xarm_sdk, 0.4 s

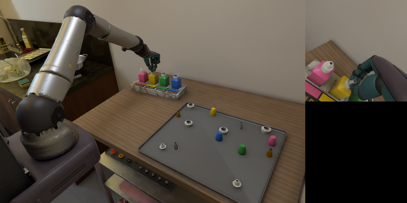R 770 203 128, 12 -4 -99, 98 15 11, 3, tips 15 36 124, 23 56 126, 6 53 125, -10 43 56, -22 41 51. Base. Camera -98 -552 627, 63 57 -53, 62 -78 -11
arm.set_servo_cartesian([770.1, 202.9, 128.4, 173.6, 3.2, 98.5])
arm.set_gripper_position(25)
arm.move_thumb(14.7, 36.4, 123.9)
arm.move_index(23.5, 55.5, 125.5)
arm.move_middle(5.7, 52.8, 125.2)
arm.move_ring(-10.2, 42.7, 56.2)
arm.move_little(-21.8, 41.3, 50.9)
base.move(0.0, 0.0, 0.0)

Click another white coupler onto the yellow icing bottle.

arm.set_servo_cartesian([768.2, 201.8, 128.3, 173.6, 3.2, 98.5])
arm.set_gripper_position(0)
arm.move_thumb(14.8, 38.4, 123.9)
arm.move_index(23.5, 54.5, 125.5)
arm.move_middle(5.7, 51.8, 125.2)
arm.move_ring(-10.4, 43.0, 56.1)
arm.move_little(-21.2, 40.9, 51.7)
base.move(-0.2, -0.2, 0.0)
